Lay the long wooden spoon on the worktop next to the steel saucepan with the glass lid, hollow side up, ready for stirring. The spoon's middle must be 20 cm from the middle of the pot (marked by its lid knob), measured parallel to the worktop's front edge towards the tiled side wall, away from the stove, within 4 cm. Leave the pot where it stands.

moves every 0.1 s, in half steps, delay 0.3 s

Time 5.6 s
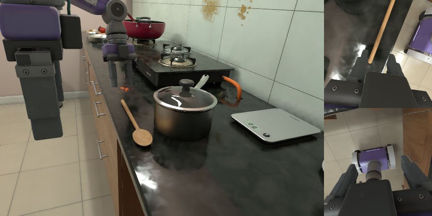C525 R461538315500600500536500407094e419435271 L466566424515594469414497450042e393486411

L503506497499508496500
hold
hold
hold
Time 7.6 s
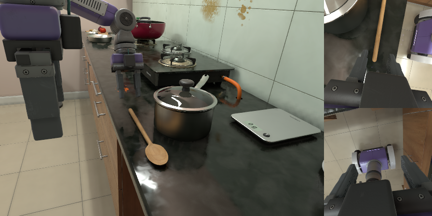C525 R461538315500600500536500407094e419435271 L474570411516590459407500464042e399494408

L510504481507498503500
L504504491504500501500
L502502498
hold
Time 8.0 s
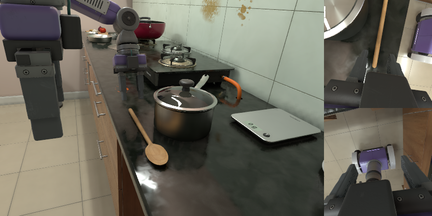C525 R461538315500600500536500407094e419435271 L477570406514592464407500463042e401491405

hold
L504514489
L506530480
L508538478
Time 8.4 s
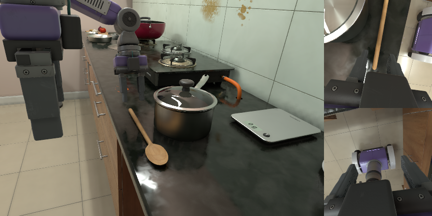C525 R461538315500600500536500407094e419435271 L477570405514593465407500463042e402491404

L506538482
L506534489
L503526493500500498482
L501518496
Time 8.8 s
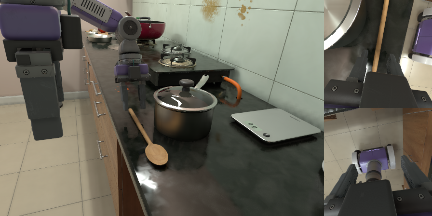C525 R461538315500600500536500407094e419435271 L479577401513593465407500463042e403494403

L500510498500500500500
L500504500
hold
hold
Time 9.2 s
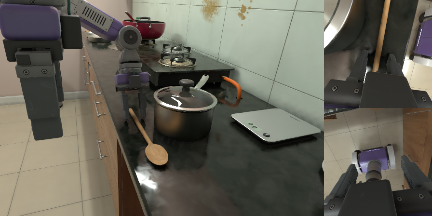C525 R461538315500600500536500407094e419435271 L479582400514593465407500463042e405497403

L500500500500500500476
hold
hold
hold
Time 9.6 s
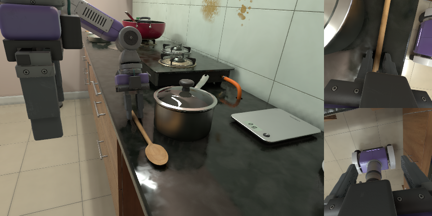C525 R461538315500600500536500407094e419435271 L479582400514593465407500463018e405498402

L500498500
L500490500
L500478500
L500464500
L500456500
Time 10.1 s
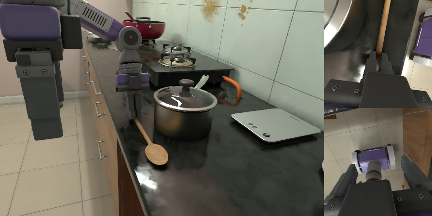C525 R461538315500600500536500407094e419435271 L479582400514593465407500463011e405498402

L500460500
L500468500
L500484498
hold
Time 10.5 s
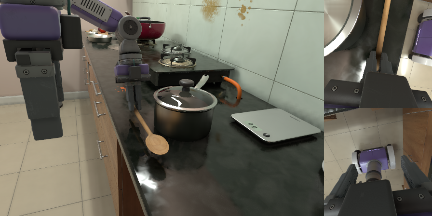C525 R461538315500600500536500407094e419435271 L479574400514593465407500463011e404493403

hold
hold
L499498486500494500500
L498494470500486500500
L496492454500478500500
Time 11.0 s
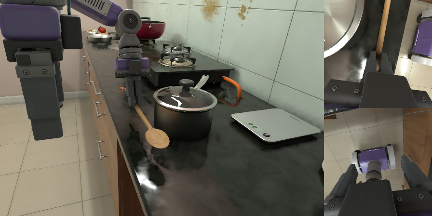C525 R461538315500600500536500407094e419435271 L479571400514593465407500463011e403490403

L498492441500472500500
L504492432500470500500
L511492426498468500500
L519492426498466500500
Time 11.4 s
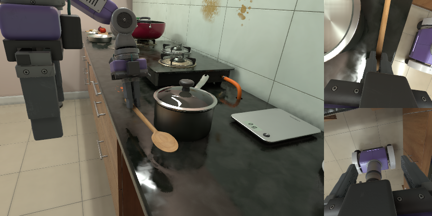C525 R461538315500600500536500407094e419435271 L479570392518593467413500451011e402484403

L526494429500466500500
L532496432500466500500
L537496435500466500500
L544498437500466500500
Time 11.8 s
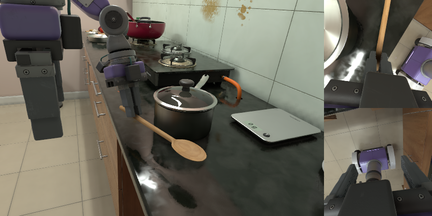C525 R461538315500600500536500407094e419435271 L482569376526593473428500431011e403474396

L549500442500466500500
L554504447500466500500
L559508452500466500500
L561516460500466500500
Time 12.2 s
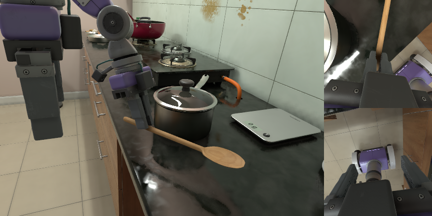C525 R461538315500600500536500407094e419435271 L491568362532593480448500414011e411470382

L560524467500466498500
L554530474500470498500
L542534485502474498500
L529534492500480498500
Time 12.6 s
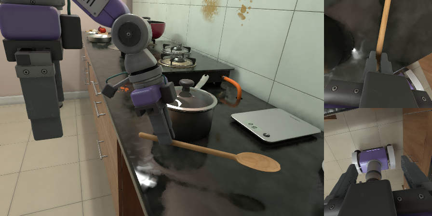C525 R461538315500600500536500407094e419435271 L504571352535593489473500404011e419475366

L516532497500486500500
L508526500500492500500
L504518499
L500512502
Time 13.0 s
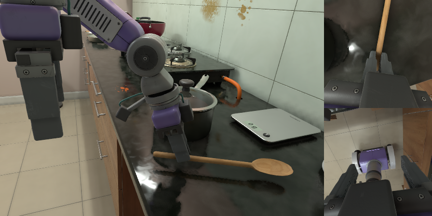C525 R461538315500600500536500407094e419435271 L512578349537593496491500400011e424487355

hold
L500502500
hold
hold
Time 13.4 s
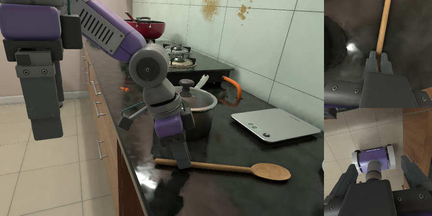C525 R461538315500600500536500407094e419435271 L513582349537593497493500400011e425492354

L500500500500500500517
hold
hold
hold
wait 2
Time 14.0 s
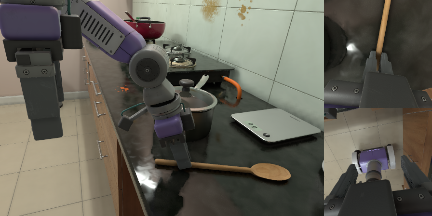C525 R461538315500600500536500407094e419435271 L513582349537593497493500400016e425492354

L498498500
L494484499
L490466500502500500522
L480446502
L470434502500500500540
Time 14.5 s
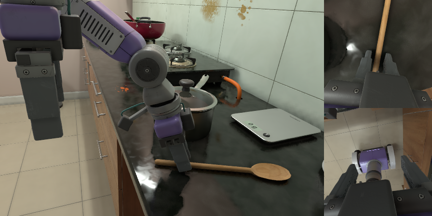C525 R461538315500600500536500407094e419435271 L513582349537593497493500400028e425492354

L460428503500500500540
L450430505500500502540
L449436503498500502540
L452446504500500500528
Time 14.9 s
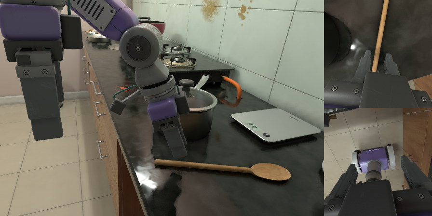C525 R461538315500600500536500407094e419435271 L509571349538592498493500400037e422479355

L462460504500500500500
L474474504
L488488501
hold
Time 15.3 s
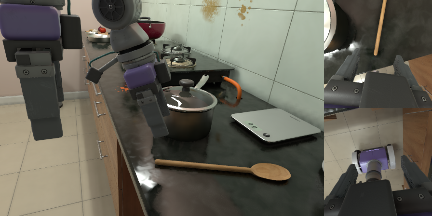C525 R461538315500600500536500407094e419435271 L498557350538592498493500400080e413461356

hold
hold
hold
hold
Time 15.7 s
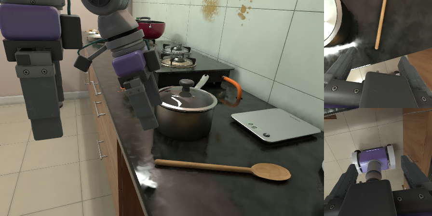C525 R461538315500600500536500407094e419435271 L494553350538593497493500400094e410457357

hold
hold
hold
hold
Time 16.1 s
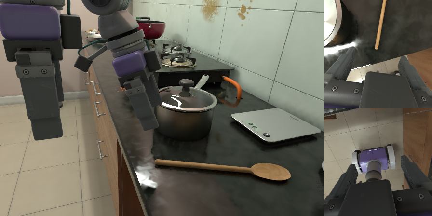C525 R461538315500600500536500407094e419435271 L494553350538593497493500400094e411457357

hold
hold
hold
hold
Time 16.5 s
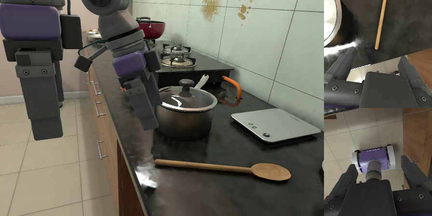C525 R461538315500600500536500407094e419435271 L494553350538593497493500400094e411457357

done
